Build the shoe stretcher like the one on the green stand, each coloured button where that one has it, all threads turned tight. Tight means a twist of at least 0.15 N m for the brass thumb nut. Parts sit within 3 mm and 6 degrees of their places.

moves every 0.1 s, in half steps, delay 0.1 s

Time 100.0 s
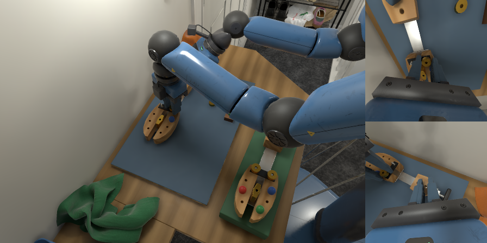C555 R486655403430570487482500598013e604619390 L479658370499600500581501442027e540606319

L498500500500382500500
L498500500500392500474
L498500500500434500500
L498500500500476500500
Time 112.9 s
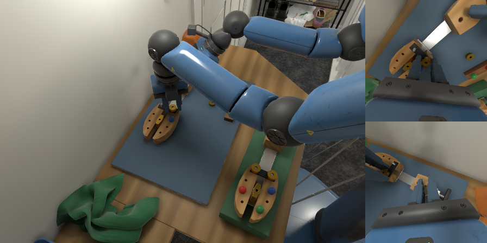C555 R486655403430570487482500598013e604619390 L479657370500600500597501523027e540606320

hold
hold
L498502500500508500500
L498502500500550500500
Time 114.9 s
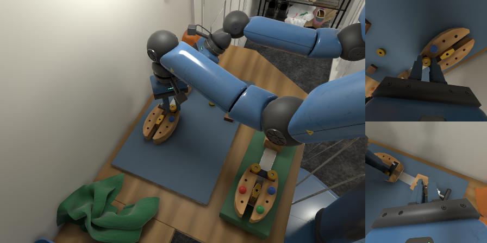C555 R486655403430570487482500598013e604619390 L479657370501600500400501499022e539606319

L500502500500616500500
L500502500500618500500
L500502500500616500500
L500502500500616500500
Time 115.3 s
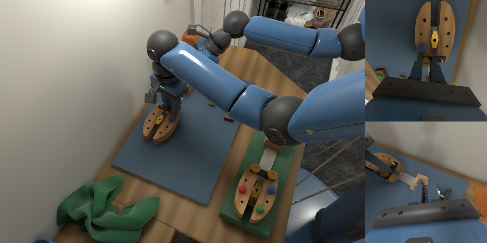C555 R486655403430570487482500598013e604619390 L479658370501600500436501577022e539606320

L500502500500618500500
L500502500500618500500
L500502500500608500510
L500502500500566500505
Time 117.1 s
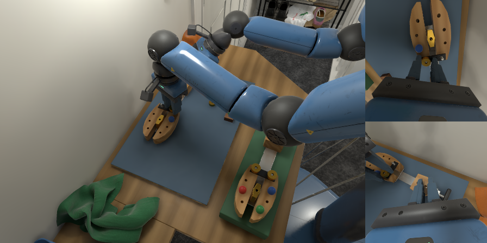C555 R486655403430570487482500598013e604619390 L479658370500600500417500556027e540606320

L498500502500384500500
L500500502502384500500
L500500502502384500500
L500502500500384498500
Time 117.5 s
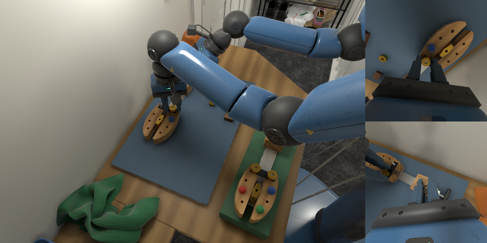C555 R486655403430570487482500598013e604619390 L479658371500600501404500471027e540606319

L498502500500384498500
L498500500500382500500
L500500500500384500500
L500500500500384500500
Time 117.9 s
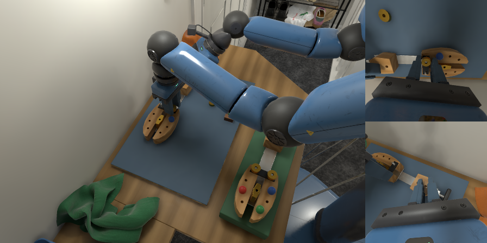C555 R486655403430570487482500598013e604619390 L479658370500600501463501407027e540606319

L498500500500384500500
L498500502500384500500
L500500502500384500500
L500500500500384500500
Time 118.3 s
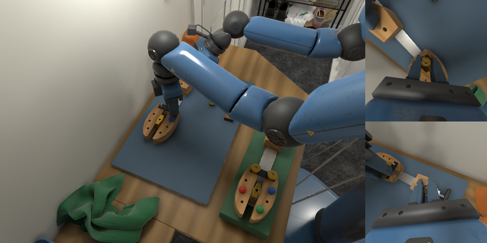C555 R486655403430570487482500598013e604619390 L479658371499600500548500412027e540606319

L498500500500382500500
L498500500500382500500
L500500500502384500500
L500500500500392500473
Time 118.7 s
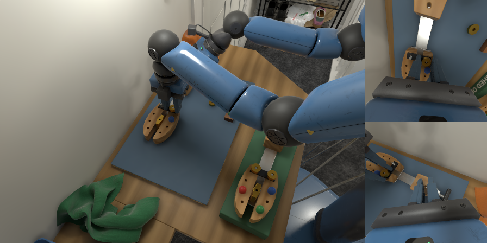C555 R486655403430570487482500598013e604619390 L479657371499600500599500483027e540606319

L498500500500432500500
hold
hold
L500502500500500500500
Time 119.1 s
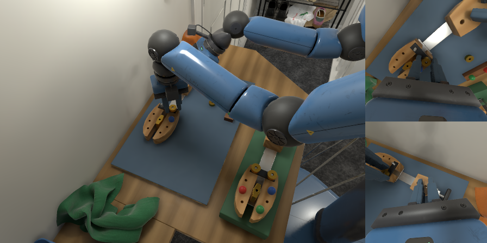C555 R486655403430570487482500598013e604619390 L479657370499600500597501523023e540606319

hold
L500502500500508500500
L500502500500546500500
L500502500500586500500
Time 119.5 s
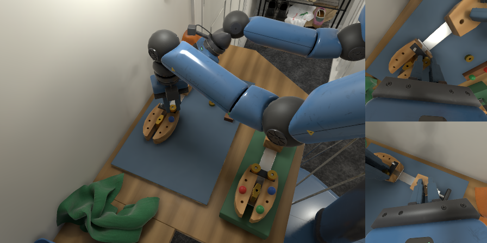C555 R486655403430570487482500598013e604619390 L479657370499600500599501517021e540606319

L500502500500606500500
L498502500500608500500
L498502500500608500500
L498502500500610500500
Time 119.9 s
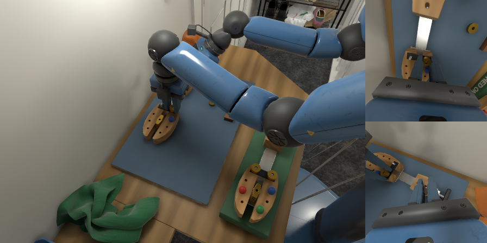C555 R486655403430570487482500598013e604619390 L479657370500600501581501442021e540606319

L498502500500610500500
L498502500500608500500
L500502500500608502500
L500502500500608502500
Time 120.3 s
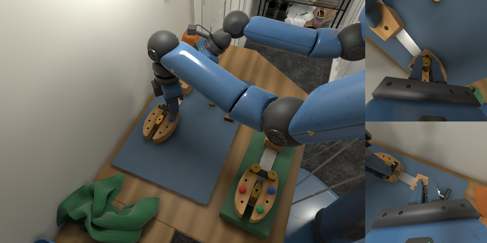C555 R486655403430570487482500598013e604619390 L479657370500600501512501401021e540606319

L500502500500610500500
L500502500498610500500
L500502500498608500500
L500502500498608500500
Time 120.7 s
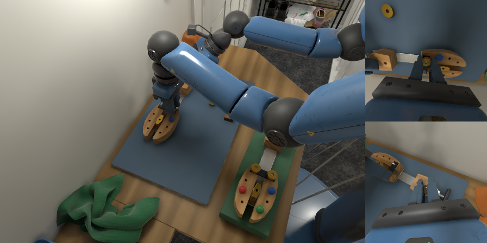C555 R486655403430570487482500598013e604619390 L479657370500600501434501424021e540606319

L500502500500610500500
L500502500500610500500
L500502500498608500500
L500502500498608500500
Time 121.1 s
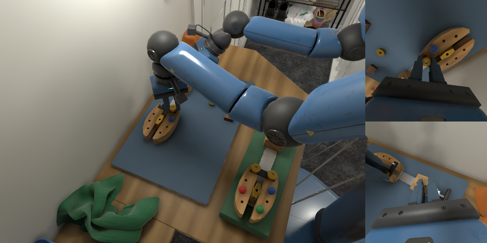C555 R486655403430570487482500598013e604619390 L479657370500600501400500498021e540606319

L500502500500610500500
L500502500500610500500
L500502500500610500500
L500502500500610500500
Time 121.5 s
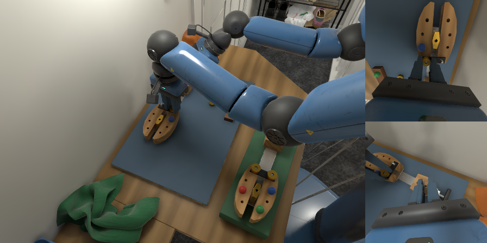C555 R486655403430570487482500598013e604619390 L479657370500600500431500572021e540606320

L500502500500610500500
L500502500498604500500
L500502500498566500500
hold
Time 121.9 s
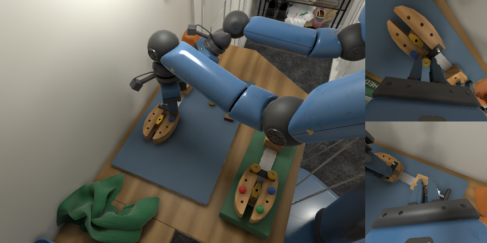C555 R486655403430570487482500598013e604619390 L479658370500600499500501600022e540606320

hold
hold
L498500500500538500500
L498500500500570500500
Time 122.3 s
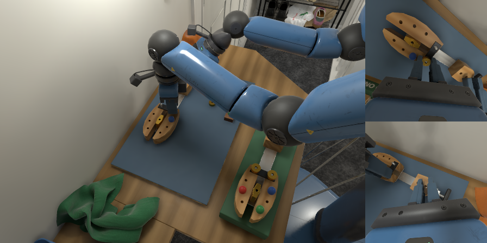C555 R486655403430570487482500598013e604619390 L479658370500600499508501600021e540606320

L498500500500552500500
L498500500500520500500
hold
hold
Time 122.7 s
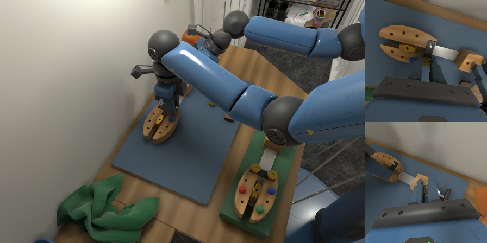C555 R486655403430570487482500598013e604619390 L479658370500600499537501593022e540606320

L498500500500502500510
L498500500500502500506
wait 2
L500500500500500500500
hold
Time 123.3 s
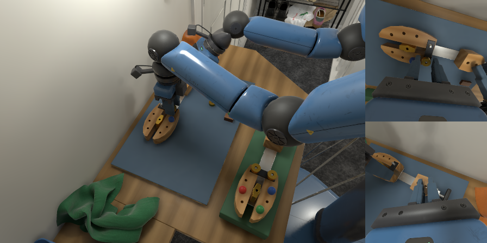C555 R486655403430570487482500598013e604619390 L479658370500600500538501593028e540606319

R504496502 L500490502
R508474508 L502466502500496500500
R522460526 L516464508500480500512
R548466550 L540488514500456500500
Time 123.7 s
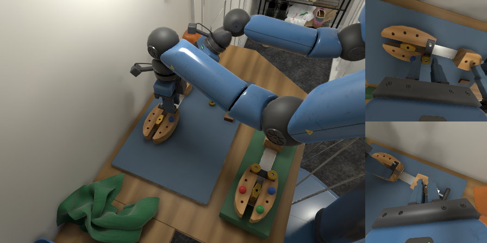C555 R487651404430571487482500598013e605619391 L479653371500600500534500594028e540606320

R560476558 L558510520500436500500
R552482552 L564518524500428500500
R534488536 L564520524500426500500
R514496516 L562522522500426500500
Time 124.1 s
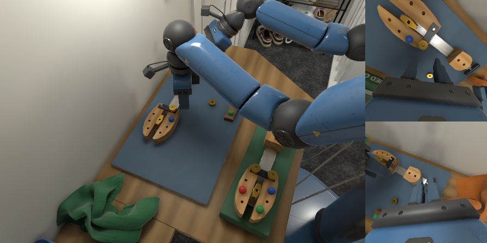C555 R498646416430570487482500598013e611620391 L492655375500600499487501599040e548610319

L560524522500426498500
L558522522502428498500
L552518518502438500500
L544514514500450500500
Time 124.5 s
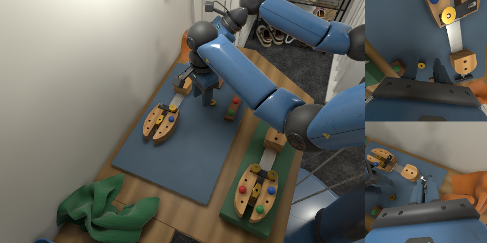C555 R499646416430571487482500598013e611620391 L505660380500600500437500578040e555612318

L528508510500468500500
L512504504500486500500
hold
hold
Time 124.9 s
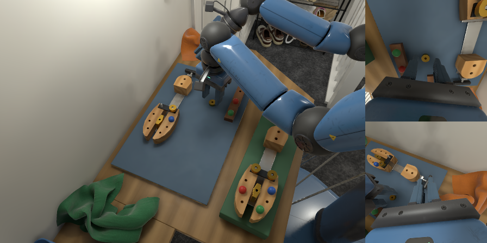C555 R499646417430571487482500598013e611620391 L510662382500600500423500564040e556613318

hold
L500498500
hold
L502498500
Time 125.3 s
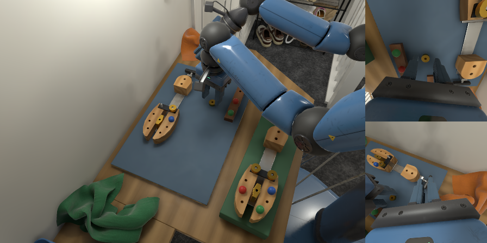C555 R499646416430571487482500598013e611620391 L510662382500600500423500564040e556613318

L502498500
hold
hold
L500512498
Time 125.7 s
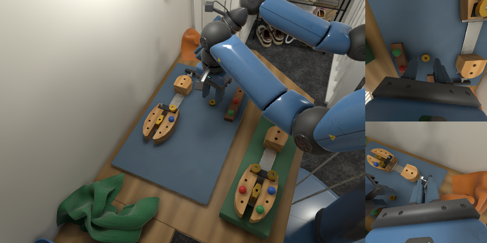C555 R499646417430571487482500598013e611620391 L510661382500600500423500564040e556613318

L502524498
L502528498
L500524500
L500514498
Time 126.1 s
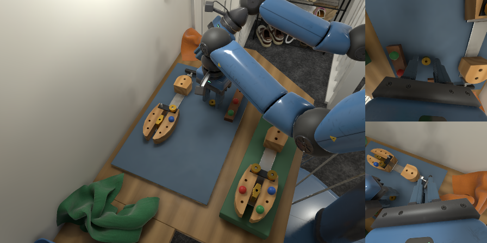C555 R499646416430571487482500598013e611620391 L510667382500600500423500564040e557613317

L500504500
L500500500
L500500500500500500476
hold
hold
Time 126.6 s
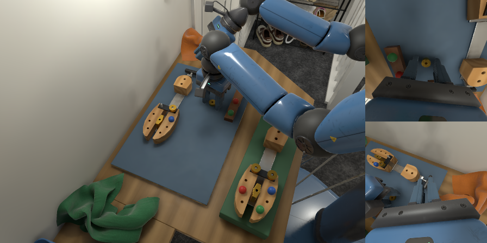C555 R499646416430571487482500598013e611620391 L510668381500600500423500564040e557613317

hold
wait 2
L502498500500500500494
hold
L500500500
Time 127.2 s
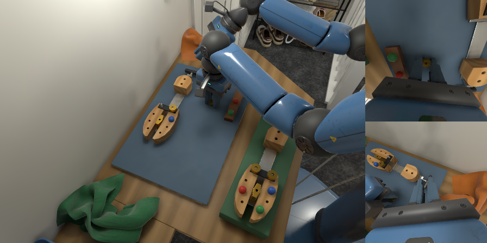C555 R499646417430571487482500598013e611620391 L510668382500600500423500564021e557613317

hold
hold
L500472500
L496448498500494500500
L476450496500470500500
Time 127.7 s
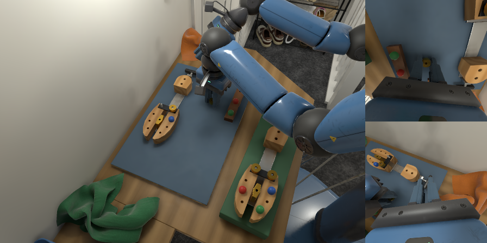C555 R499646417430571487482500598013e611620391 L510662381500600500422500562021e556613317

L456462492500444500500
L446474490500430500500
L440482490500424500500
L438484490500422500500
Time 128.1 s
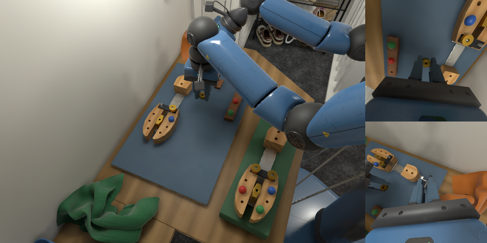C555 R499646417430571487482500598013e611620391 L499656380500600500402500517021e550610320

L440484490500422500500
L440484490500420500500
L440484490500420500490
L440484488500422502500
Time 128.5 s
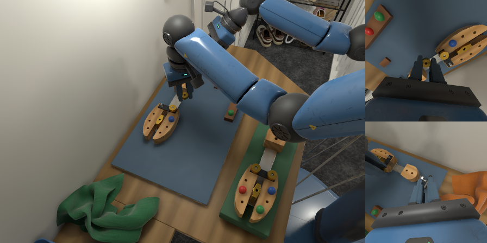C555 R499646417430571487482500598013e611620391 L485652377501600500409501458021e541605323

L440484488500422502500
L442486490502424500500
L446490492502430500500
L462508494500450500500
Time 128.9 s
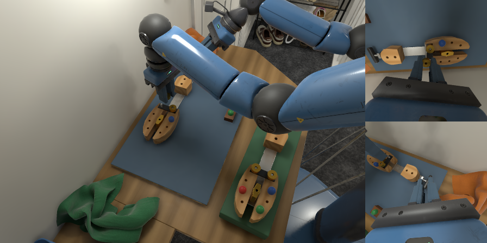C555 R499646416430571487482500598013e611620391 L472650375500600501447501415021e533600324

L480526496500474502500
L494522498500490502500
hold
L502500500500500500500
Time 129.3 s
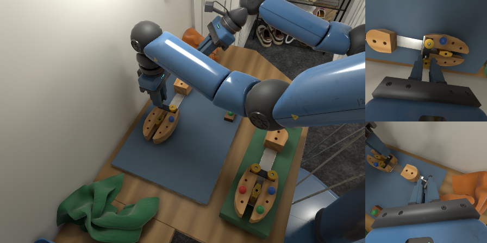C555 R499646417430571487482500598013e611620391 L469654375500600501457500409021e532599324

hold
hold
L502506498
L504512498500498498500
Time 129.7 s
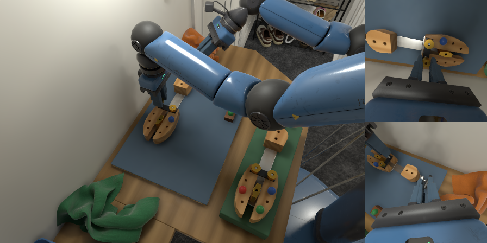C555 R499646417430571487482500598013e611620391 L470654375500600500457500409021e532599324

L502514500
L500512500500500500500
hold
hold
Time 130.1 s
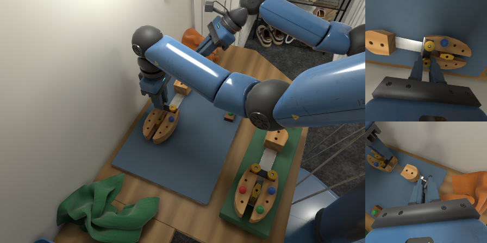C555 R499646417430571487482500598013e611620391 L470657375501600500458501409021e532599324

hold
R486506484 L500502500
R470512468 L500504500500508500500
R458518454 L500504500500548500500
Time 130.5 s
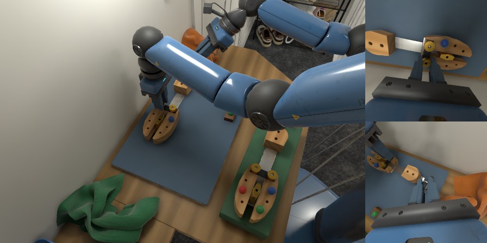C555 R496648413430571487482500598013e610620391 L470657375500600500456500410021e532599324

R454520446 L500502500500592500500
R460518452 L500502500500612500500
R470516466 L500502500500616500500
R482516482 L500502500500616500500
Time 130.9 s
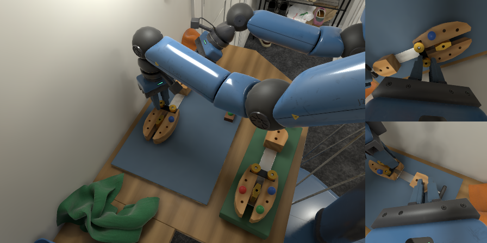C555 R487652403430571488482500598013e605619390 L470657375501600500406501467021e532599325

R492516492 L500502500500616500500
R498516498 L500502500500616500500
R500516500 L500502500500616500500
L500502500500616500500
